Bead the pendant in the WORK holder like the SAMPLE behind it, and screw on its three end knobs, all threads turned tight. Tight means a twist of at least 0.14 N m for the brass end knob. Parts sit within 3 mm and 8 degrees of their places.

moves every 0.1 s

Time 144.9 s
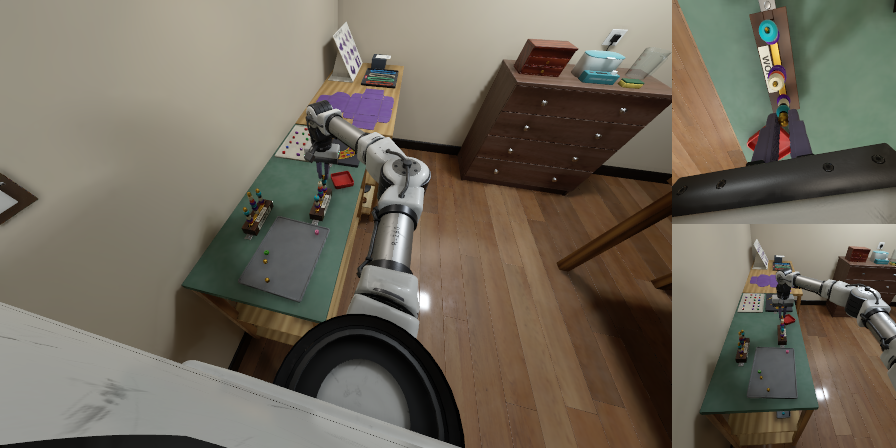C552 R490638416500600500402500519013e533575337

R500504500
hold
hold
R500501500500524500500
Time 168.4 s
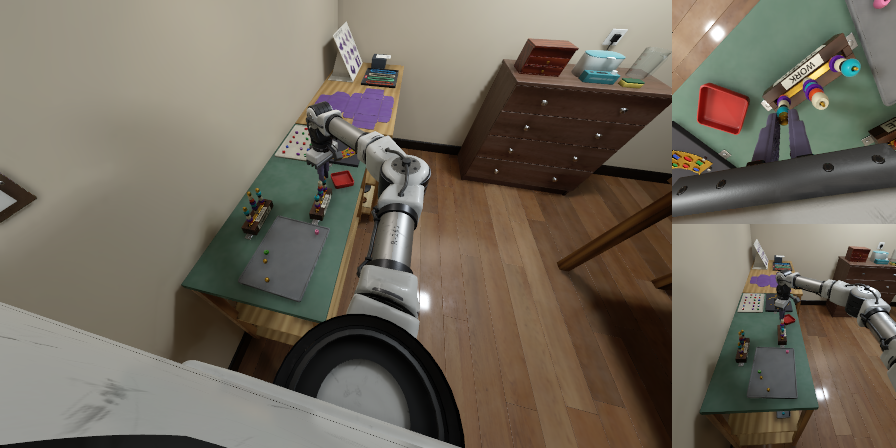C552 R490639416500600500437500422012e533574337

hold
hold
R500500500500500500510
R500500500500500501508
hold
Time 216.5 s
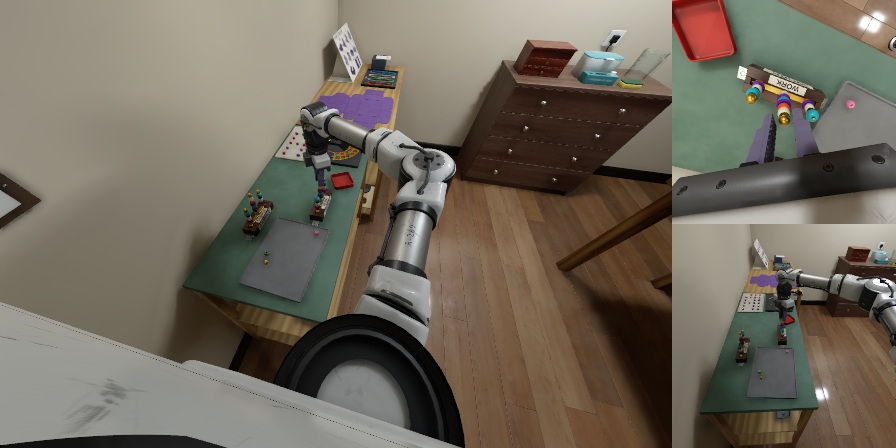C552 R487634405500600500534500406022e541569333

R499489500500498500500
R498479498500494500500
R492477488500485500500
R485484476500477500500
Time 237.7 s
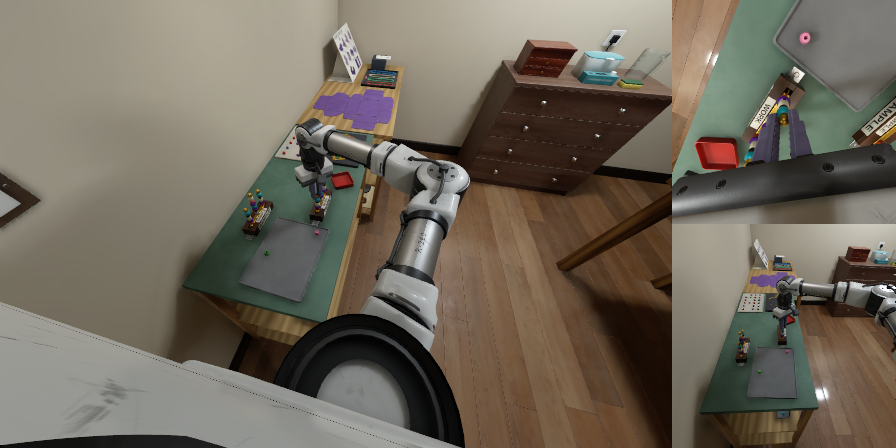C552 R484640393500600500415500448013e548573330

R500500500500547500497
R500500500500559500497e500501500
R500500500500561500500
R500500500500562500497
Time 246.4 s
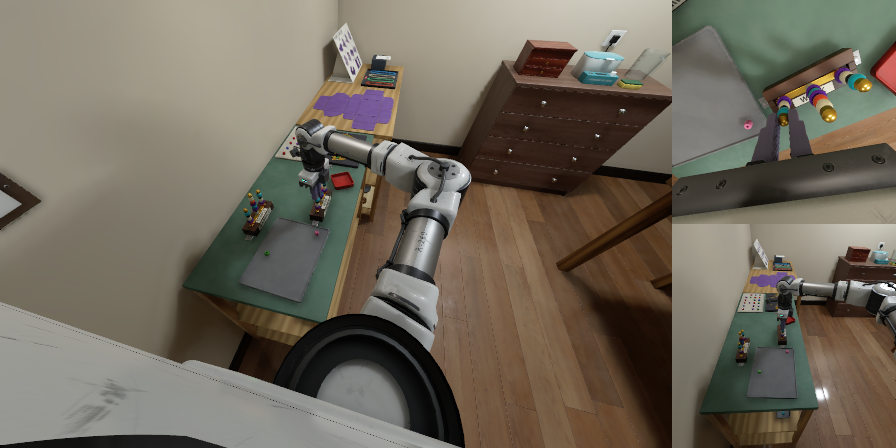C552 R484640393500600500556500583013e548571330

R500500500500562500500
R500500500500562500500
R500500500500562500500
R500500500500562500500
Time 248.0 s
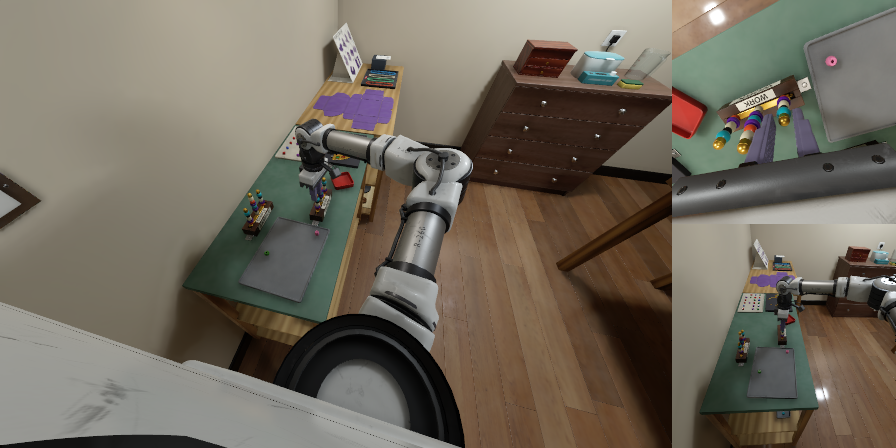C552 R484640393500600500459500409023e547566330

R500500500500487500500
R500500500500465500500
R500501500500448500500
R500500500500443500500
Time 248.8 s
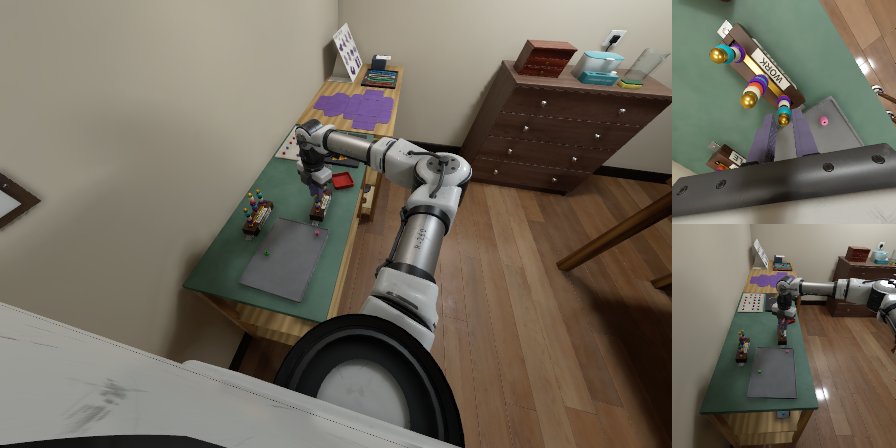C552 R484640393500600500580500440021e547569330

R500500500500442500500
R500500500500442500500
R500500500500441500500
R500500500500442500500
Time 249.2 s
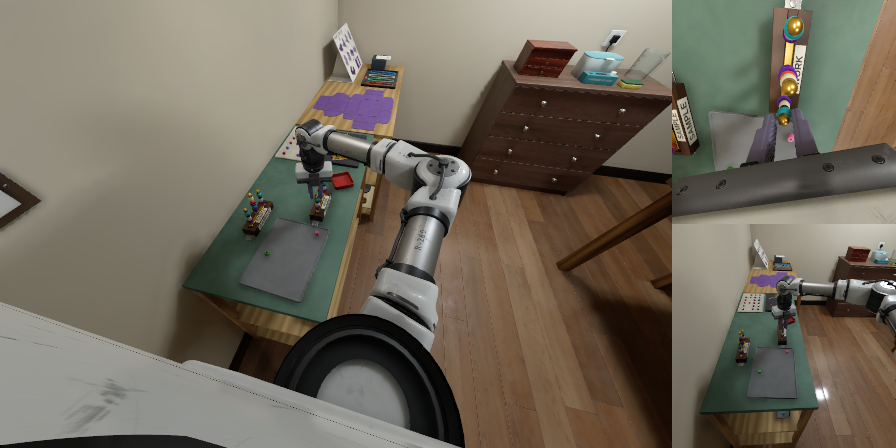C552 R484640393500600500598500518021e547570330

R500500500500442500500
R500500500500442500500
R500500500500441500500
R500500500500441500500
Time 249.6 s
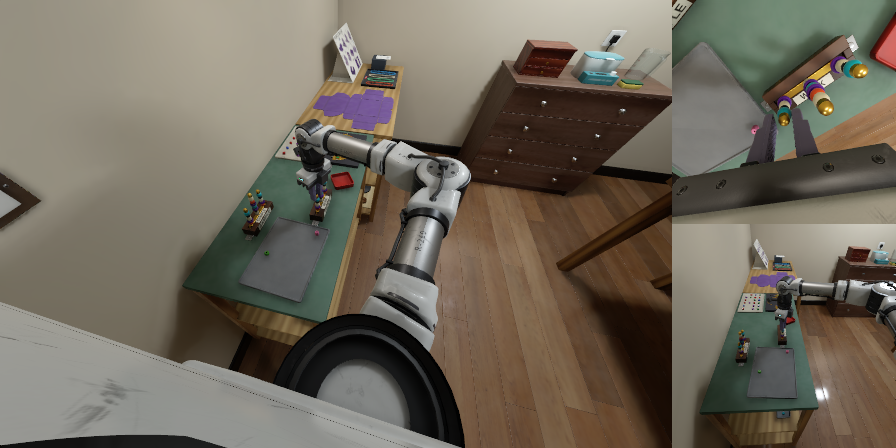C552 R484640393500600500553500585021e547571330

R500500500500442500500
R500500500500442500500
R500500500500442500500
R500500500500442500500
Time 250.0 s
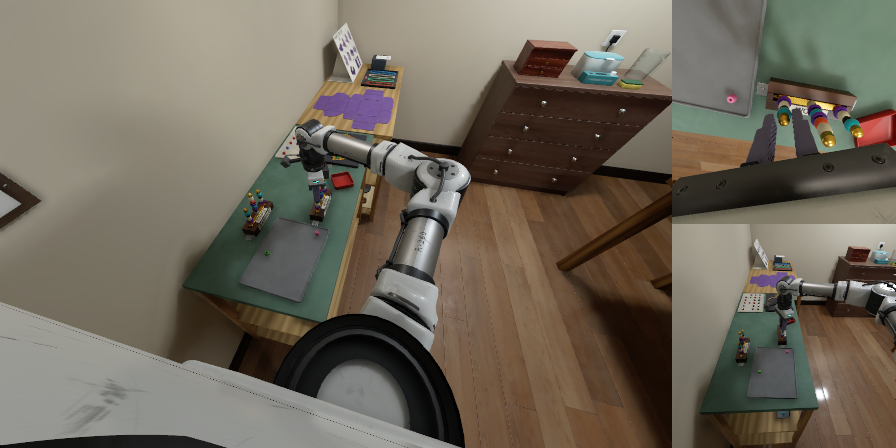C552 R484640393500600500473500596021e548571330

R500500500500442500500
R500500500500441500500
R500500500500441500500
R500500500500442500500
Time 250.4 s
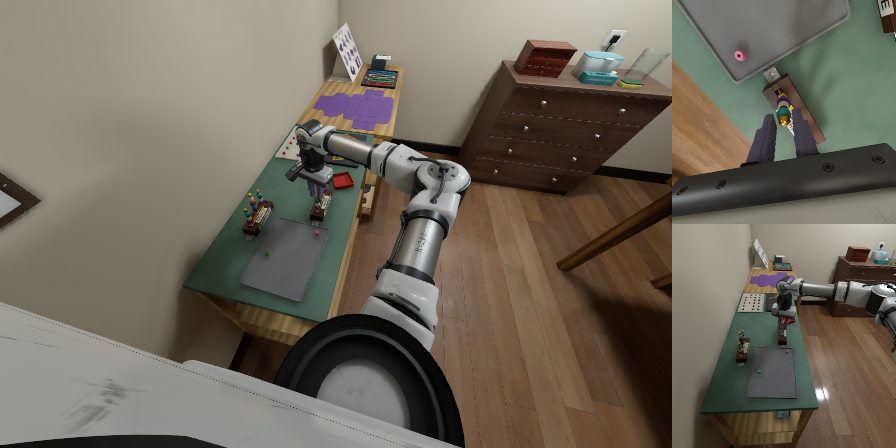C552 R484640393500600500411500545021e548572330

R501500500500455500479
R501500500500476500500
hold
hold
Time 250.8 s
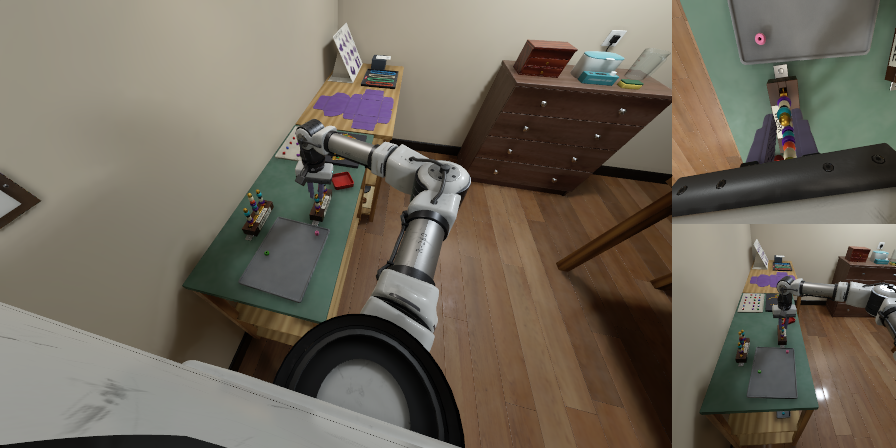C552 R484640393500600500401500515021e548573330

hold
hold
hold
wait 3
R500500500500523500500
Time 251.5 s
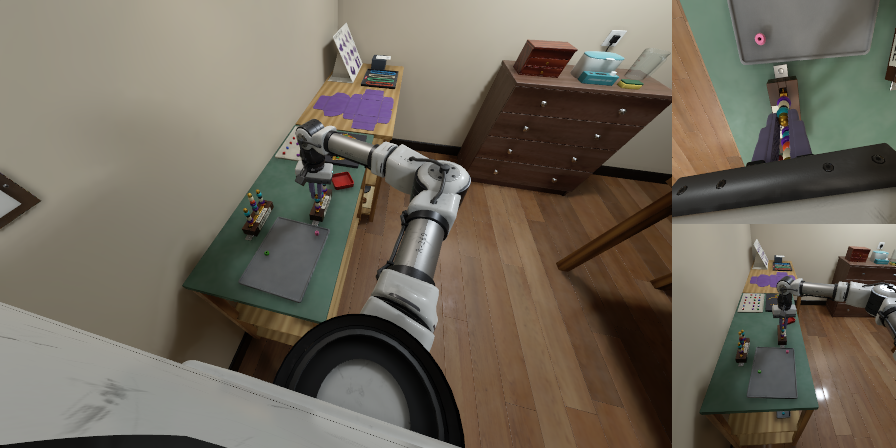C552 R484640393500600500402500518012e548572330

R500500500500546500500
R500500500500557500500e499502501
R500500500500558500500
R500500500500559500500
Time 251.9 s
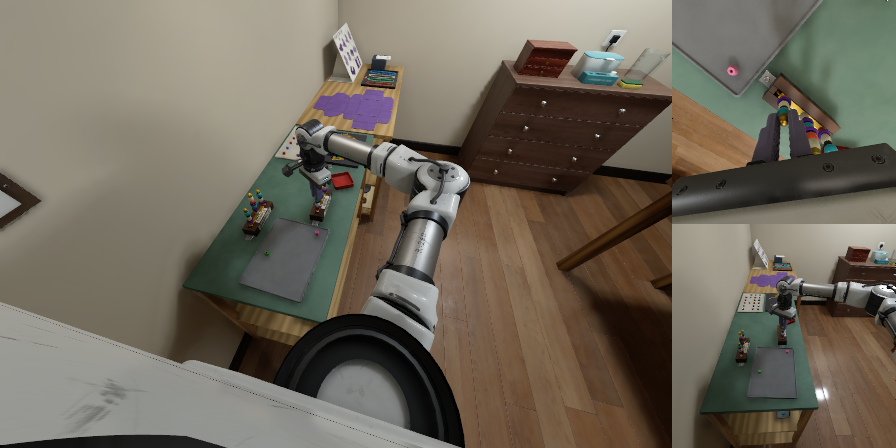C552 R484640393500600500444500583012e548573330

R500500500500559500500
R500500500500558500500
R500500500500558500500
R500500500500558500500
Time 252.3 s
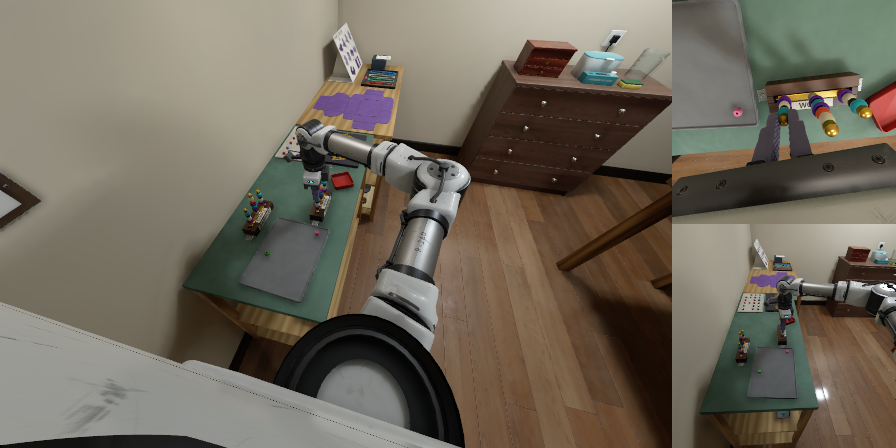C552 R484640393500600499524501597012e548572330

R500500500500558500500
R500500500501558500500
R500500500501559500500
R500500500500559500500
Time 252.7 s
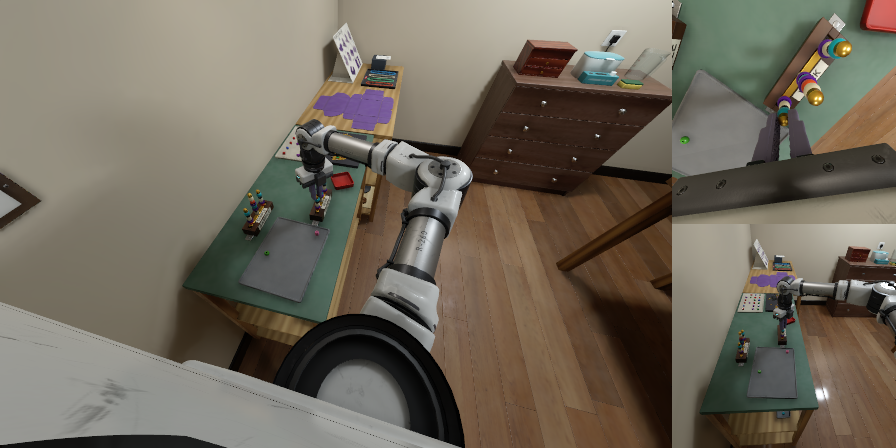C552 R484640393499600500588500548012e548570330

R500500500499558500500
R500500500500558500500e499501501
R500500500500556499500
R500500500500544500500
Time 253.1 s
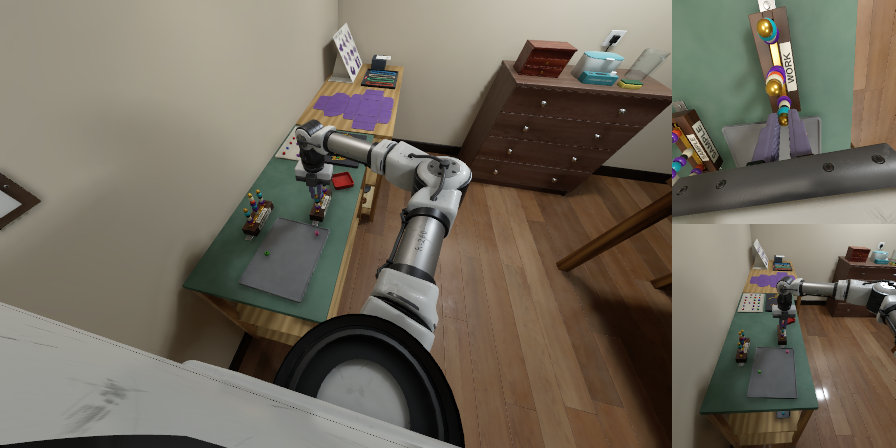C552 R484641393500600500596500472012e548570330

R500500500500498500500
hold
hold
hold
hold
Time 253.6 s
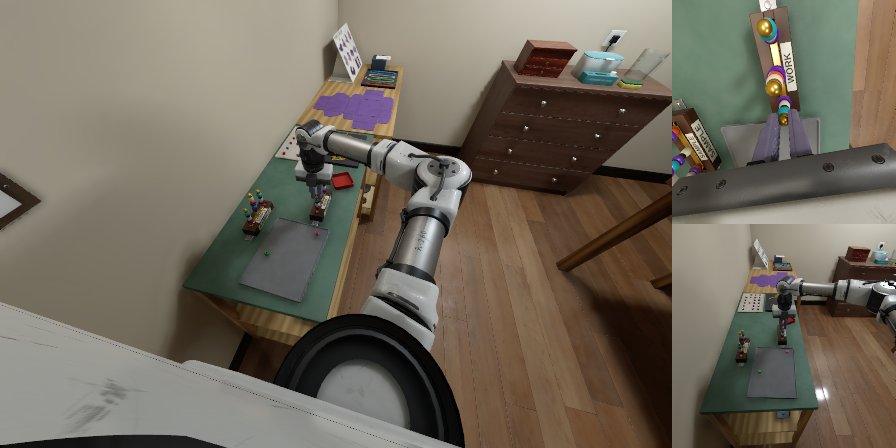C552 R484641393500600500598500481012e548570330

R500500500500510500500
R500500500500520500500
R500500500500526500500
R500500500500526500500
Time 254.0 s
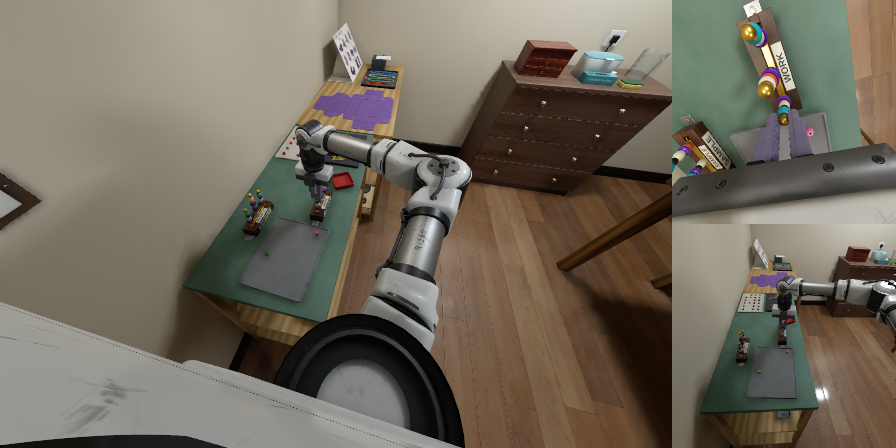C552 R484641393500600500592500460013e547570330

R500500500500526500500
R500500500500524500510
R500500500500516500509
hold
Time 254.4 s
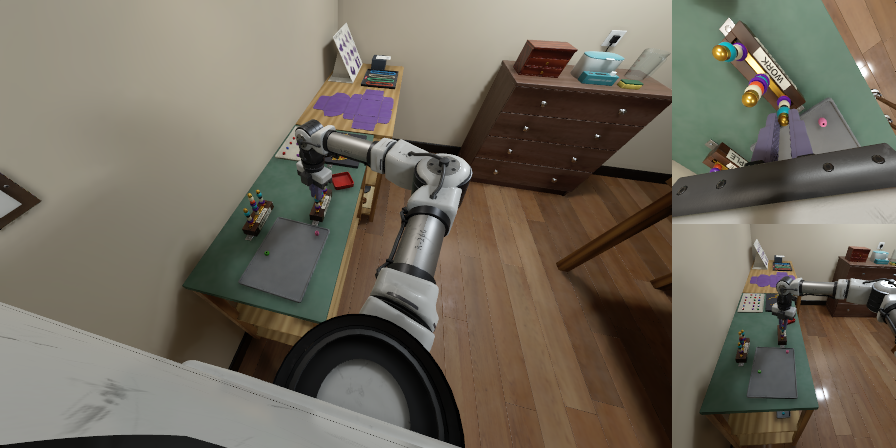C552 R484641393500600500576500435013e547569330

hold
hold
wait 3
R500491500
R500480499500500500540
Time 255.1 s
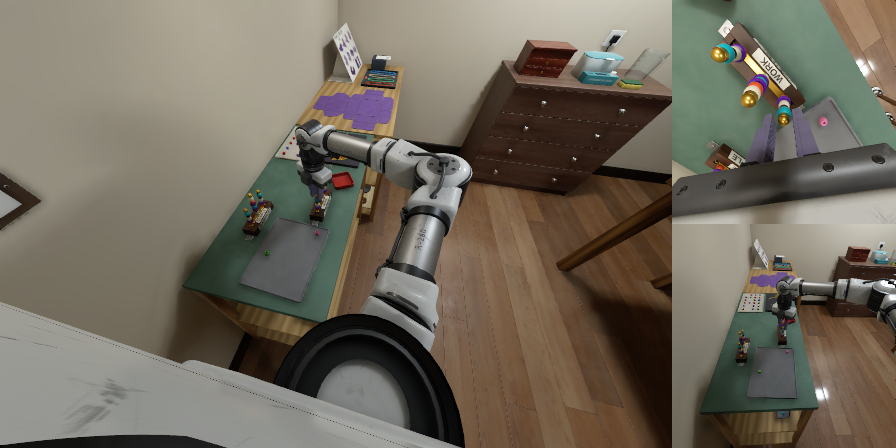C552 R484640393500600500574500433022e547568330

R500467496500500500540
R499459492500500500540
R498455485500500500540
R498456478500500500536
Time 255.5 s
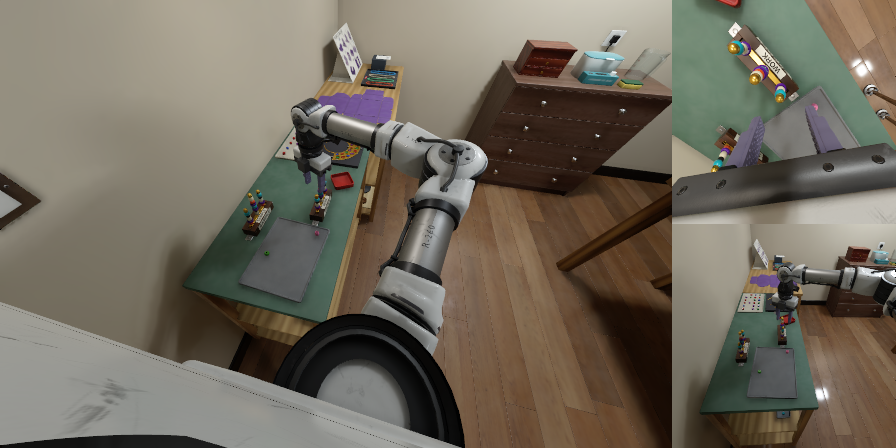C552 R484624390500600501574500433059e549560328

R497459474
R497462474
R498470479
R498479486
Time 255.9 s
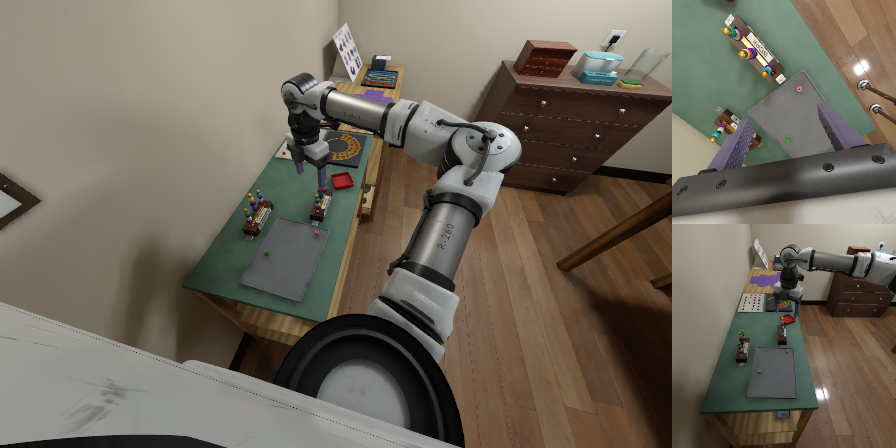C552 R483608380500600501574501433080e553551323

R499490493
Re500502501
R500500500
hold
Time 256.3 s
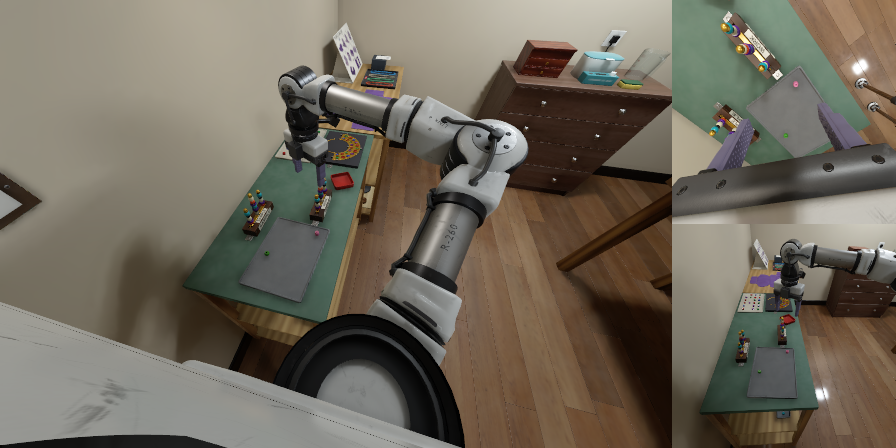C552 R482606378500600501574500433080e553550323

hold
hold
hold
hold
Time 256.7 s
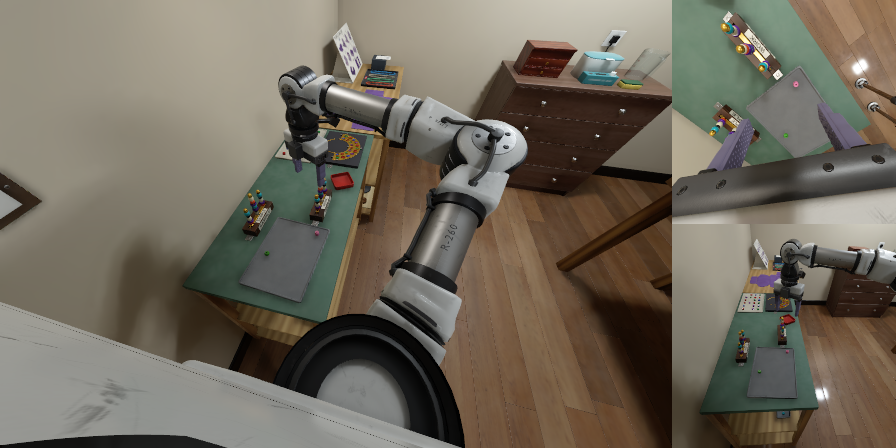C552 R482606378500600501574500433080e553550323

hold
hold
hold
hold
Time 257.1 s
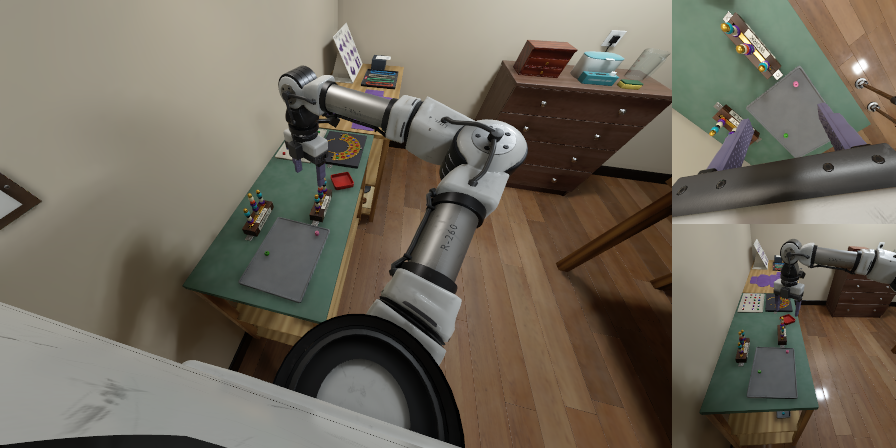C552 R482606378500600501574500433080e553550323

done
